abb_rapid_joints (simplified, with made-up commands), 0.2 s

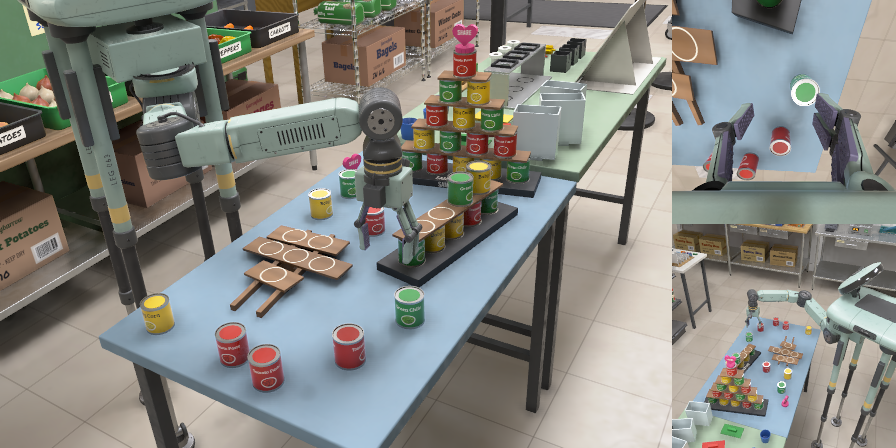R joints 24 99 -85 80 -81 97 -62, 789 165 150, 0 0 -100, 88 48 0, 76. Torso joints 607. Base. Camera 1637 -418 769, -76 43 -48, 53 84 -8
MoveAbsJ [24.4,99.4,-84.6,79.9,-81.2,96.8,-62.4], v10, fine, tool0;
g_MoveTo 76.4;
Set_torso [606.6];
Set_base [0.0,0.0,0.0];

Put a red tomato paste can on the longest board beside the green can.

MoveAbsJ [28.3,98.1,-85.5,78.3,-83.0,95.8,-70.7], v300, fine, tool0;
Set_base [-0.1,0.0,0.0];
